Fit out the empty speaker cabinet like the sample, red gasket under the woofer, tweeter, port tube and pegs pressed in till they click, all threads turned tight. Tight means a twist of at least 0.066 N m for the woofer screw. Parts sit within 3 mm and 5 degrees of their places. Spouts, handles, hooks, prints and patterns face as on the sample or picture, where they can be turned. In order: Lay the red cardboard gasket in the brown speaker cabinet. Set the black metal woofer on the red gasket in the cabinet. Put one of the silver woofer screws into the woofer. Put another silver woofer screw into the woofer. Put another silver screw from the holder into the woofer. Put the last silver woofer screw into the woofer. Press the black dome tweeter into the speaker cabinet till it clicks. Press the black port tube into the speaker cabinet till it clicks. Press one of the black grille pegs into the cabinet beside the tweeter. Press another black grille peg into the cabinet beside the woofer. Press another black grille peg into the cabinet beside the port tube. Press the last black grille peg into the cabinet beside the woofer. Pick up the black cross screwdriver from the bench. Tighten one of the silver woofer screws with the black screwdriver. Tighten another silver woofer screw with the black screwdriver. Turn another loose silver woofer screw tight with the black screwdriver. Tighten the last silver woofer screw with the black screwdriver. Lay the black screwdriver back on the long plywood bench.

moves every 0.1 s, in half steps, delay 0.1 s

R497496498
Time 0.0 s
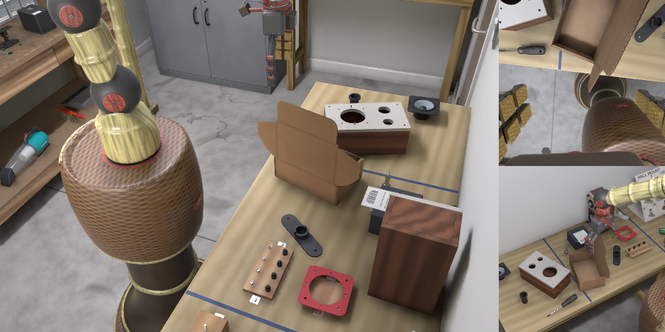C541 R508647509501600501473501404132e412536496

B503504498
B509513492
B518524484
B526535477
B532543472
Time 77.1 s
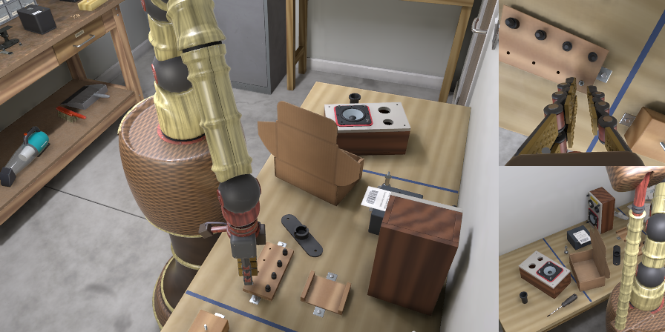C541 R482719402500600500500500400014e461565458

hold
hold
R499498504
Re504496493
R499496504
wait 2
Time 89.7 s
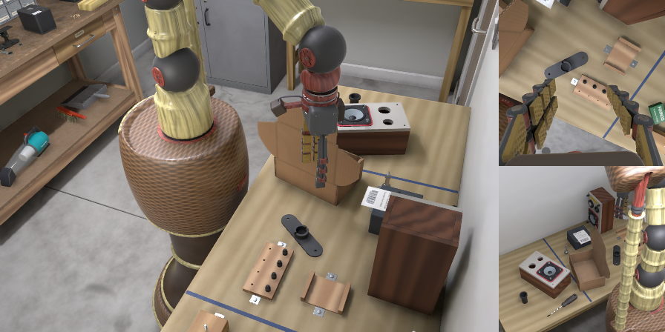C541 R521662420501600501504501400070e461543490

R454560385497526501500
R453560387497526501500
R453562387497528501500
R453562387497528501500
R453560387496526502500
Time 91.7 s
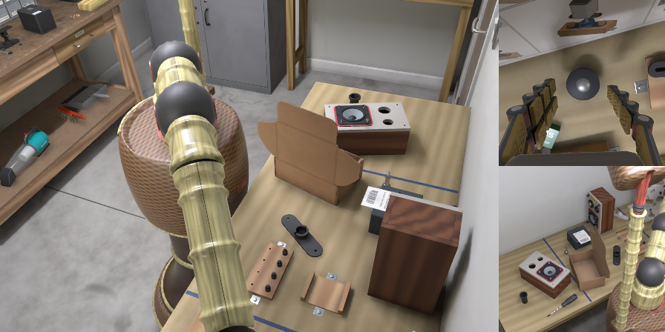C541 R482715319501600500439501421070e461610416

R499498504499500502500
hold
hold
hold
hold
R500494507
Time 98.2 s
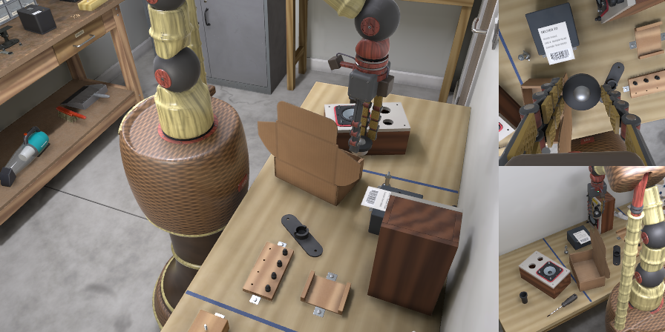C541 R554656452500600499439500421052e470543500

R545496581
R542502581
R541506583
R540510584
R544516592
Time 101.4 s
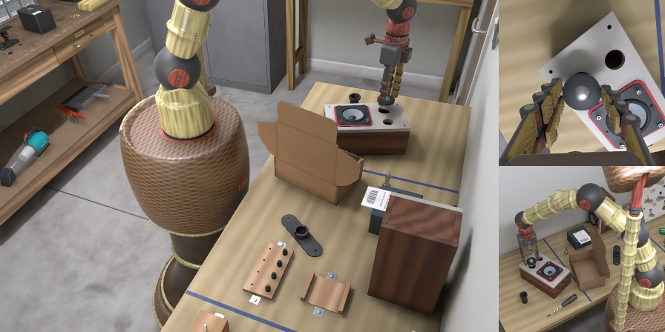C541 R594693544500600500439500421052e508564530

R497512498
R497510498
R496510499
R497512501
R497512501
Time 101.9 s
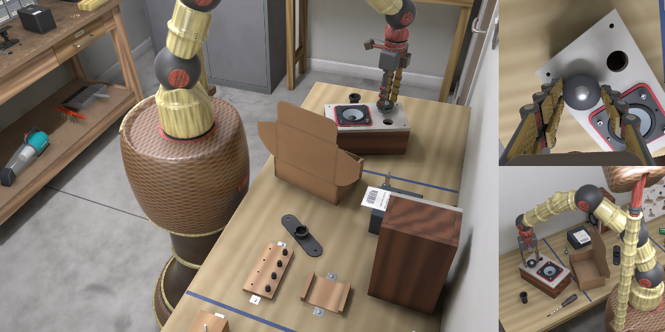C541 R594697544500600500439500421052e509566530

R497508501
hold
hold
R496494499
R496496499
R497500498
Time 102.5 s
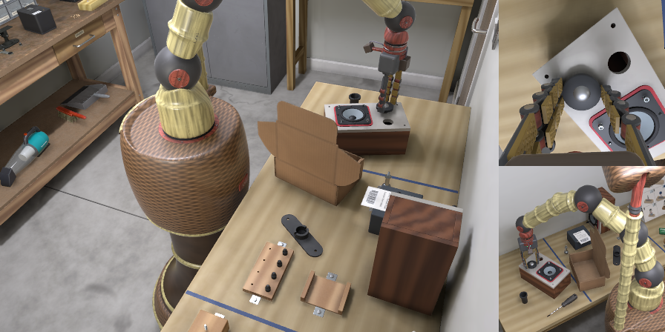C541 R594699544500600500439500421052e510566531

R498506499
R497512501
R496516499
R496520499
R496528499
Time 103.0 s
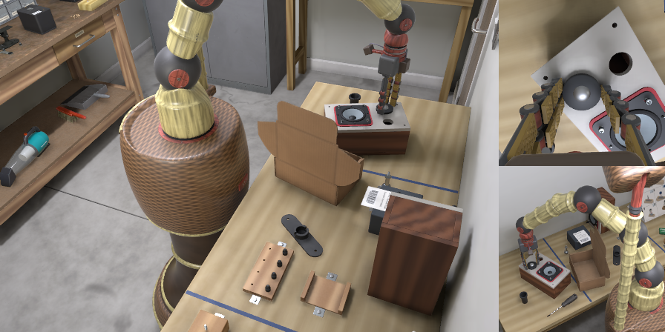C541 R594701544501600500439501421052e511568531

R496536499
R496540499
hold
R496536499
hold
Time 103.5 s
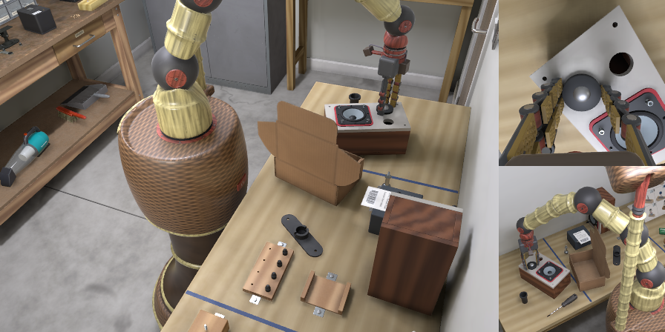C541 R594702544501600501439501421052e513569531

hold
R494522498
R494510498
R494502498
R494498498499500502510
R494496498499500502507
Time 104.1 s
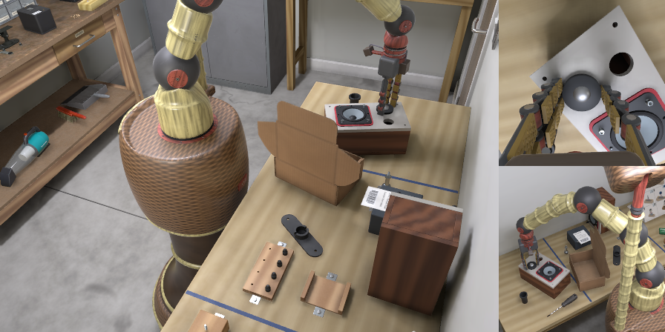C541 R594702544501600501439501421052e511568531

hold
hold
hold
hold
hold
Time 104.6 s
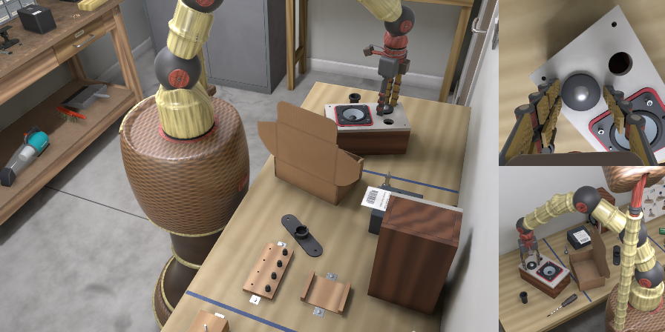C541 R594702544500600500439500421059e511568531

hold
R498486499
R498476499
R498472499
R496480499
hold
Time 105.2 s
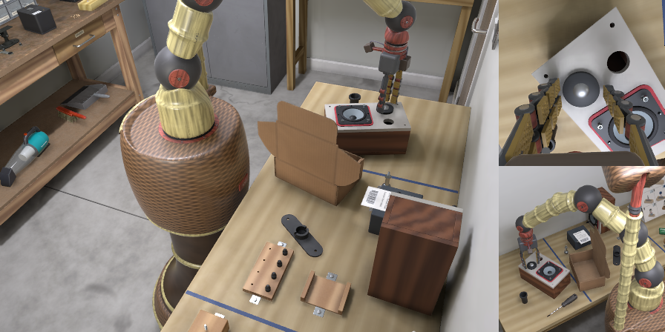C541 R594698544500600500439500421059e509566530

R498496499
R498496499500500500479
R497496498
hold
hold
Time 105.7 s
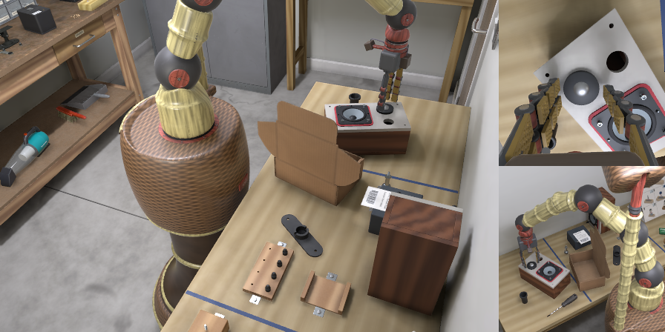C541 R594697544500600500439500421056e509566530

hold
hold
hold
hold
R497504501
R497512501
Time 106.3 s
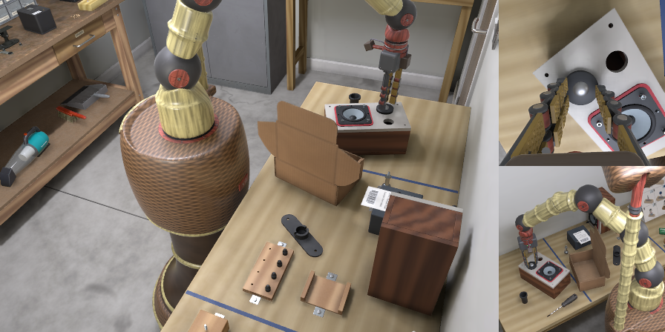C541 R594697544500600500439500421038e510566530

R497518498
R497518498
R497524498
R497532498
R497540498
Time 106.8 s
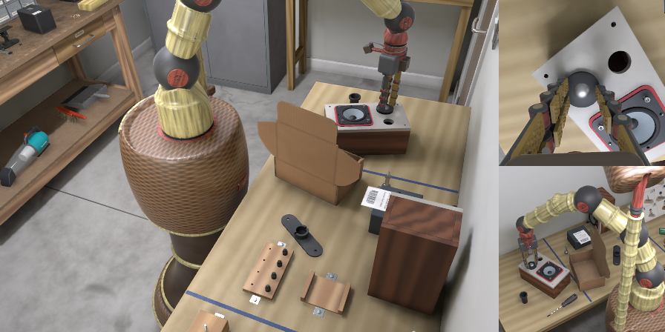C541 R594699544501600500439501420038e511568531

R497546498
hold
hold
R496530495
R496516495
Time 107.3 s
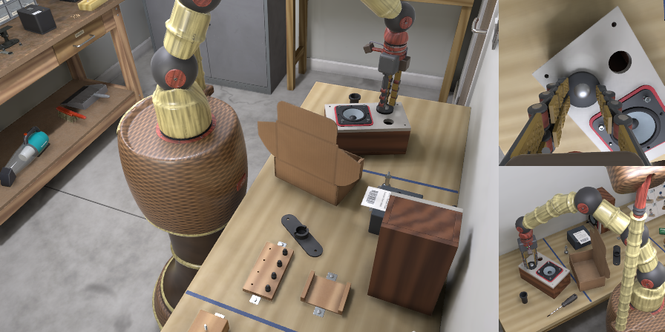C541 R594700544500600500439500420039e512568531

R496508495
R496502495
R493502496
hold
hold
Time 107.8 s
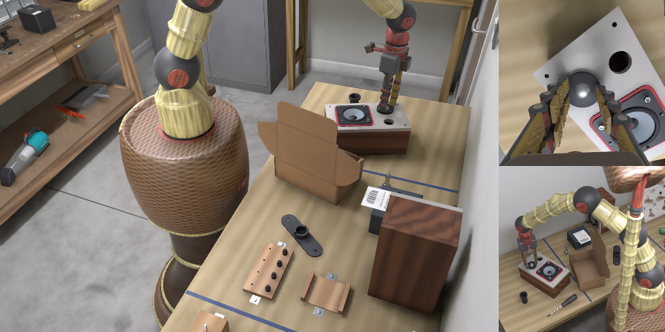C541 R594699544500600500439500420038e511567531

R494484498
R494468498498500499521
R493454507
R486454522
R477464549500490500500
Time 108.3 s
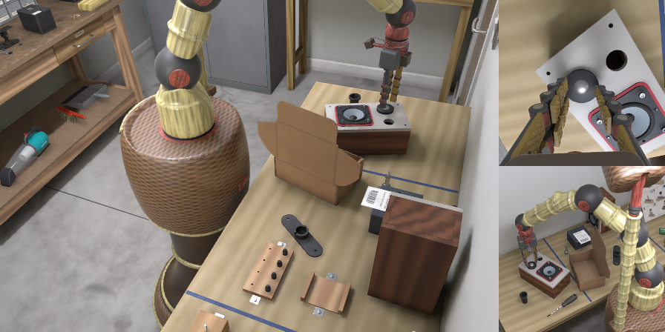C541 R593693545500600500439500420041e507563531

R466480576500480500500
R457506596499470502500
R454528604500462500500
R456542598502462501500
R462542585502468501500
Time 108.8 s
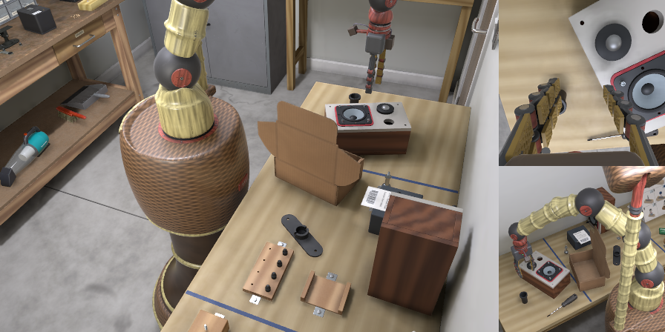C541 R584695568500600499461499408059e503563542

R471538565503478499500
R478536543503488499500
R487528523
R493520510
hold
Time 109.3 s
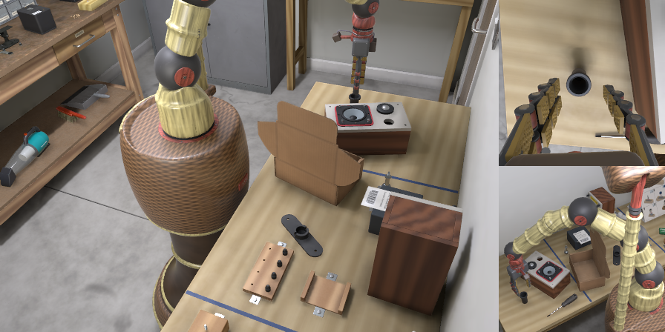C541 R578705581500600500474500403059e505568549

hold
R497496498
hold
R498498499
R497504501
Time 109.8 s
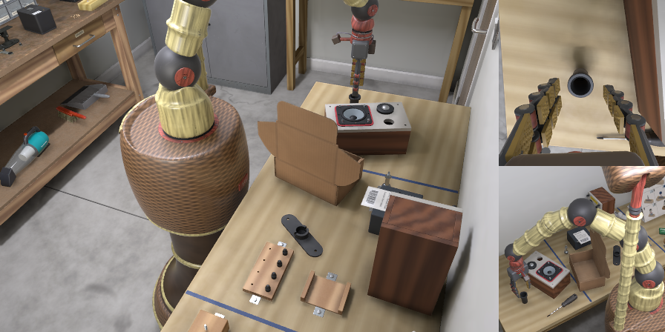C541 R578706582500600500474500403059e505568549

R496512502
R496520502
R497522501
R498518499
R498512499
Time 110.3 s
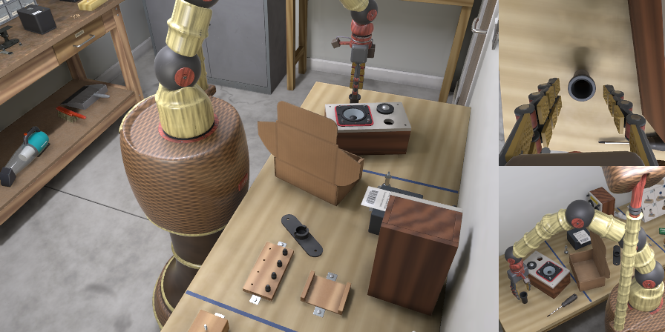C541 R578711582500600500474500404059e507571550

R497508498
hold
R496498499
R496496499500498500460
R496498499500498500460
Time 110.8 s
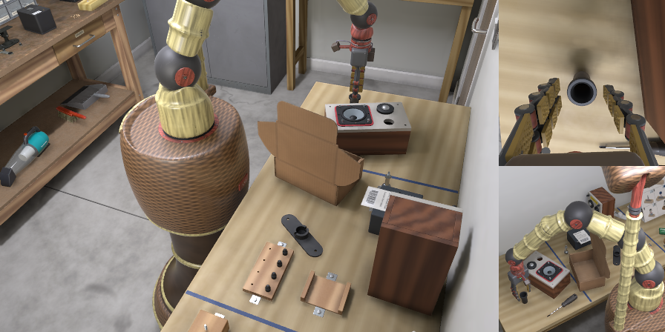C541 R578713582500600500474500403059e507571550

R498498499500500500460
R498496499
R498494499500500500460
R497496498500500500460
R497496498500500500460
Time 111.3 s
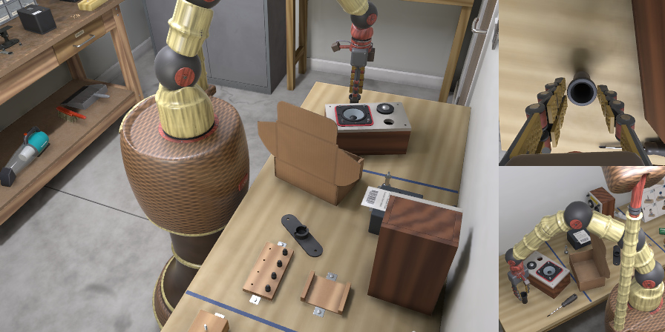C541 R578713582500600500474500403041e508572550

hold
hold
hold
hold
hold
R497480501
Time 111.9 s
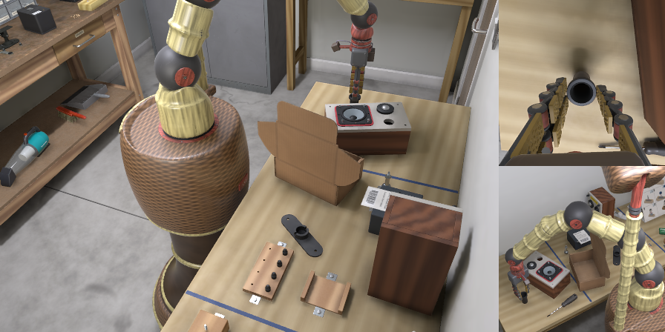C541 R578713582500600500474500403040e508572550

R497460498
R503442488
R510434475500504500500
R521418454500518500500
R529406435500534500500
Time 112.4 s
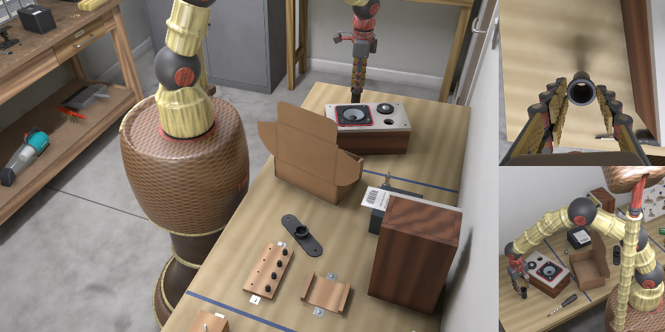C541 R580701579500600500472500404040e503564545

R531402417500548500500
R530406405498556499500
R525426387497558501500
R522450377497558501500
R518478377499554502500
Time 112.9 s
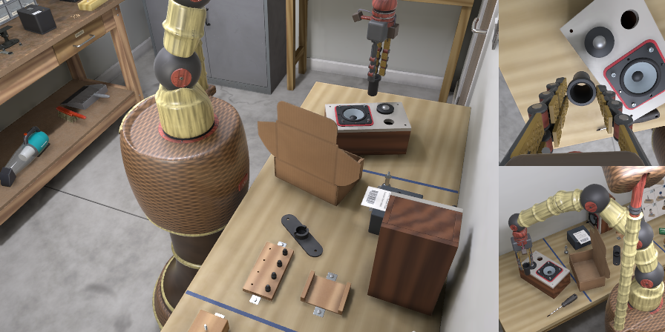C541 R588678553500600500432500427040e499556531

R516496386498548499500
R512514407498530499500
R508522431498512499500
R505522460
R501518481
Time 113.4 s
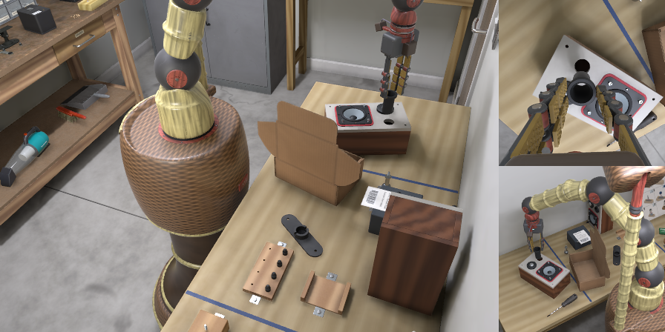C541 R592680528500600501413500450040e502558523

R496510495
hold
hold
hold
R501504498
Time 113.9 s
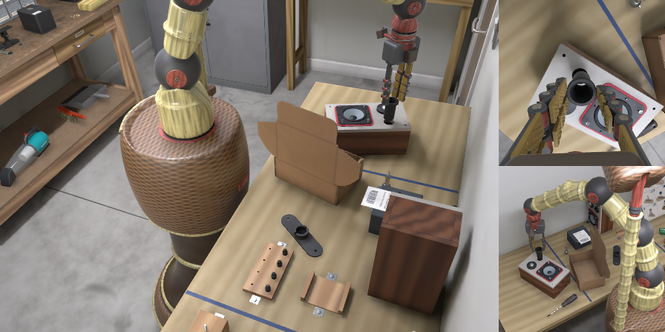C541 R592683527500600500414500450040e502559522

R504510498
R503512499
R500510500
R496508499
R494508498
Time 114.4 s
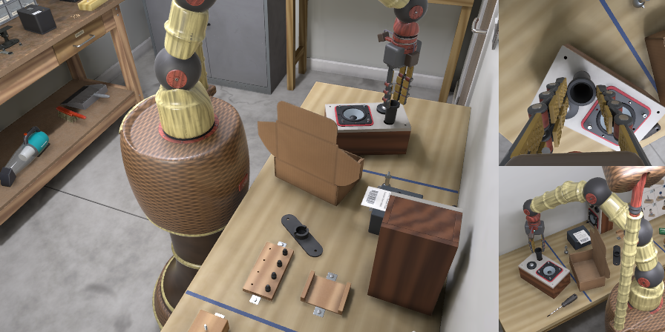C541 R594686527500600500414500450040e504560523

R496510499
R498512499
R498508499
hold
hold
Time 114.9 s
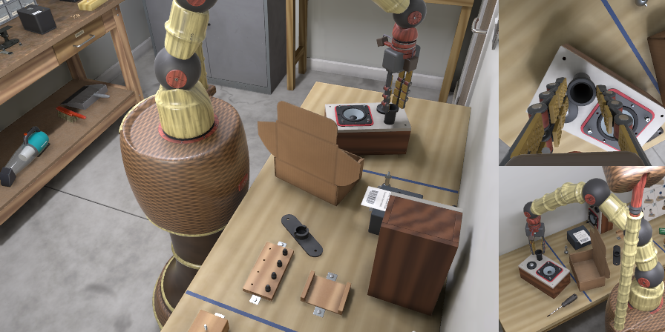C541 R594689527500600500414500450040e506562523

R496494499
hold
hold
R498510499
R498524499
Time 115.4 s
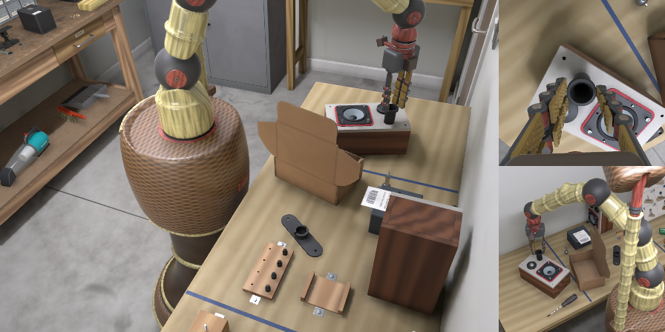C541 R593689527500600500414500450040e506562523

R496532499
R496530499
R496530499
R497528498
R498524499
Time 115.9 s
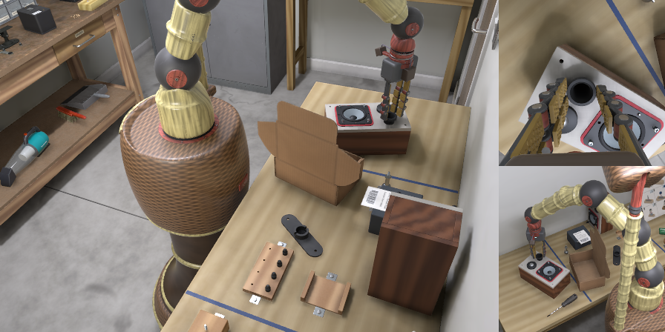C541 R593698527500600500414500450040e510566523

R498520499
R496520499
R496530499
R496536499
R497536501
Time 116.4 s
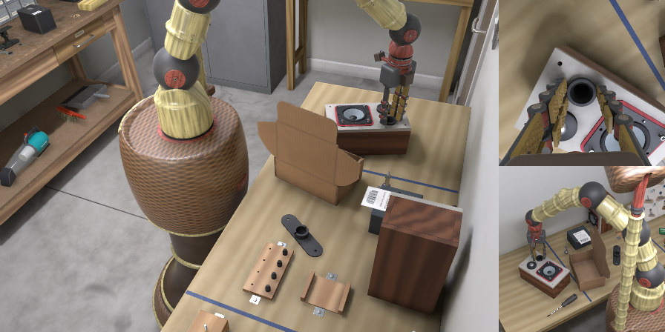C541 R593702527501600500414501449040e511568523

R496534499
hold
hold
R496522499
R496510499
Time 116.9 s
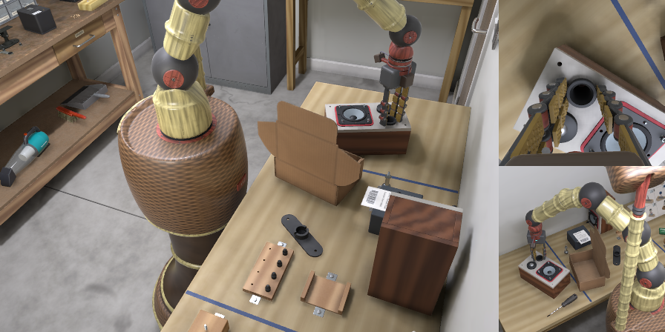C541 R594702527501600500414501450040e512568523

R496502499
R496498499499502502510
R496498499499502502507
hold
hold
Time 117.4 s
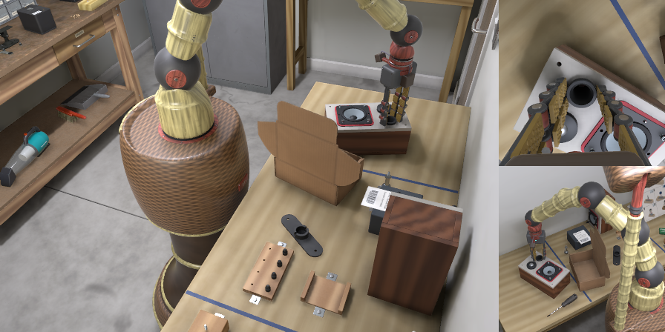C541 R594702527500600500413500450040e511567523

hold
hold
hold
hold
R497486501
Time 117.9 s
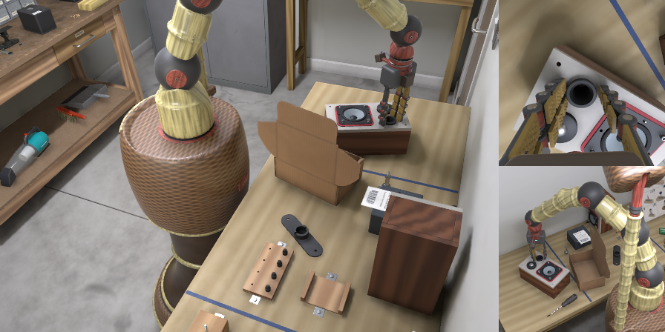C541 R593702527500600500413500450046e511567523

R497474501
R497472501
R496480499
R497488498
hold
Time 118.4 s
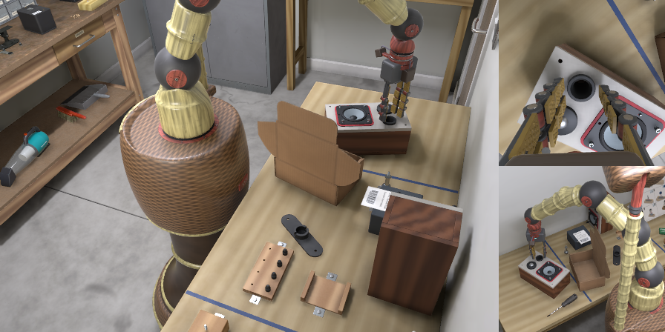C541 R593697528500600500413500450047e509565523

hold
R498496499500500500480
hold
hold
hold
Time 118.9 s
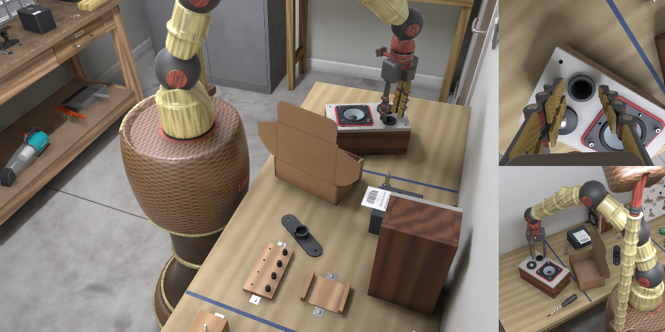C541 R594697527499600500413499450041e509565523

hold
hold
hold
hold
R496504499
R496512499
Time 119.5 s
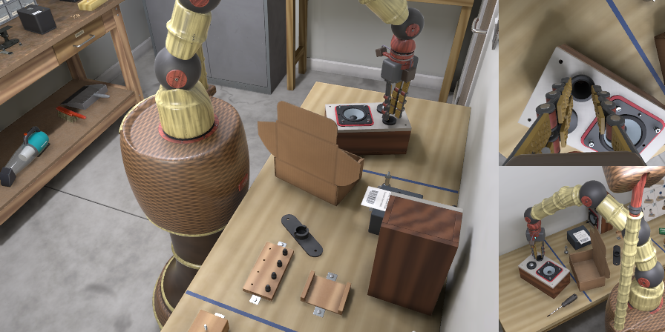C541 R593698527500600500413500450027e509565523

R497518501
R498518499
R497522498
R496532499500500500500
R496538499
